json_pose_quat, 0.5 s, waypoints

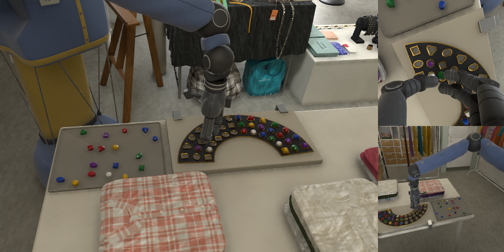R 879 42 47, -2 0 -100, -51 86 0, 4, tips 0 -16 159, 15 15 160, -15 5 159. Base. Camera 1339 -529 725, -52 54 -66, 70 71 3
{"arm": {"position": [0.879, 0.042, 0.047], "rotation": [0.009, 0.262, -0.965, 0.000], "gripper": 0.004, "thumb": [0.000, -0.016, 0.159], "index": [0.015, 0.015, 0.160], "middle": [-0.015, 0.005, 0.159]}, "base": [0.000, 0.000, 0.000]}

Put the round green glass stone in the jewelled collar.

{"arm": {"position": [0.895, 0.057, 0.029], "rotation": [0.001, 0.329, -0.944, 0.000], "gripper": 0.000, "thumb": [0.000, -0.013, 0.157], "index": [0.015, 0.011, 0.158], "middle": [-0.015, 0.006, 0.159]}}
